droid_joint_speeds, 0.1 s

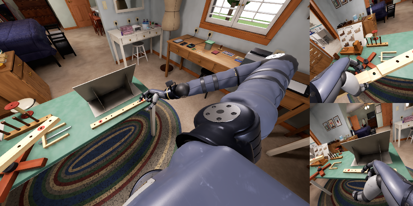R joints 54 98 -89 129 -137 -2 -86, 409 -263 209, 14 81 -57, 98 -17 0, 42, tips 15 8 124, 15 86 125, 6 44 74, -10 40 67, -21 39 60. L joints 77 83 -76 129 56 -71 86, 479 338 267, 12 -22 -97, -87 -50 0, 29, tips 17 -22 124, 25 -66 125, 8 -66 124, -10 -43 56, -22 -42 51. Torso joints 748. Base. Head -44 50. Camera 105 -55 655, 46 -45 -77, -69 -72 0

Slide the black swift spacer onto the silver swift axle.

[-0.08, 0.02, 0.06, -0.01, -0.02, -0.04, 0.02, 0.56, 0.000, 0.000, 0.000, 0.000, 0.000, 0.000, 0.000, 0.000, 0.000, 0.000, 0.000, 0.000, 0.000, 0.000, 0.000, 0.01, -0.01, 0.01, 0.03, -0.01, -0.03, 0.02, 0.85, 0.000, 0.000, 0.000, 0.000, 0.000, 0.000, 0.000, 0.000, 0.000, 0.000, 0.000, 0.000, 0.000, 0.000, 0.000, 0.000, 0.000, 0.000, -0.28, 0.00, 0.00]
